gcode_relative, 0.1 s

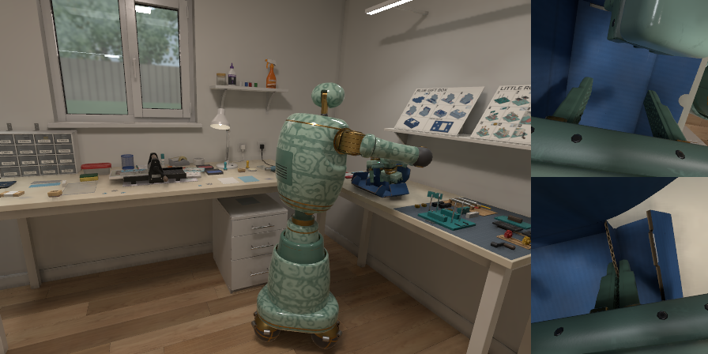R 522 -115 37, 33 -1 -94, -3 -100 1, 2. L 499 -7 71, -1 -24 -97, -100 3 0, 65. Base. Camera -795 -1231 501, 40 88 -26, 91 -40 4

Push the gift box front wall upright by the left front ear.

T1 G91 G1 X0.0 Y0.0 Z0.0 A0.0 B0.0 C0.0 S4.0
T2 G91 G1 X-3.6 Y11.2 Z10.3 A3.8 B0.0 C-0.1 S71.5
